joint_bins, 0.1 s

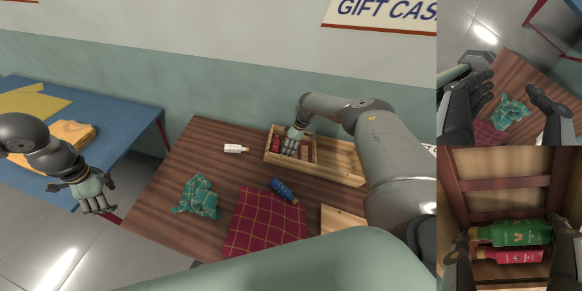R joints 83 41 -126 40 -55 29 -49, 610 -521 847, 2 6 -100, -86 52 1, 126, tips 0 -79 143, 23 74 146, 0 77 145, -23 76 146. L joints 123 58 -131 128 -70 6 -26, 410 301 1015, -1 0 -100, 100 -1 -1, 56, tips 0 38 145, 23 -36 146, 0 -36 146, -23 -36 146. Torso joints 811. Base. Head -12 50. Camera 131 -17 1533, 63 -13 -77, -21 -98 0

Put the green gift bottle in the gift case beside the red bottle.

127 125 126 125 128 127 129 249 128 128 128 128 128 128 128 128 128 128 128 128 128 128 128 128 128 128 128 112 128 128 128 128 128 128 128 128 128 128 128 128 128 128 128 128 128 128
